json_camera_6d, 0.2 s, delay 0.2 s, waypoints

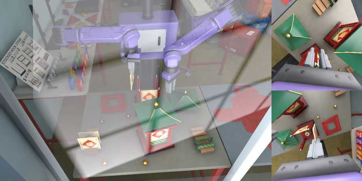R -20 -108 1058, 3 69 73, -99 -7 11, 2. L 182 -8 1069, 7 76 64, -69 50 -52, 20. Base. Camera 971, -4 -72 -69
{"right": {"position": [-0.020, -0.108, 1.058], "rotation": [-0.123, 0.722, -0.680, -0.992, -0.069, 0.106], "gripper": 0.002}, "left": {"position": [0.182, -0.008, 1.069], "rotation": [0.718, 0.409, -0.564, -0.693, 0.502, -0.518], "gripper": 0.020}, "base": [0.000, 0.000, 0.000]}

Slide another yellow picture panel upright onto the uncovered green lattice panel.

{"right": {"position": [0.009, -0.129, 1.073], "rotation": [0.037, 0.724, -0.689, -0.999, 0.051, 0.000], "gripper": 0.000}, "left": {"position": [0.240, 0.047, 1.054], "rotation": [0.873, 0.255, -0.416, -0.479, 0.614, -0.628], "gripper": 0.020}, "base": [0.000, 0.000, 0.000]}
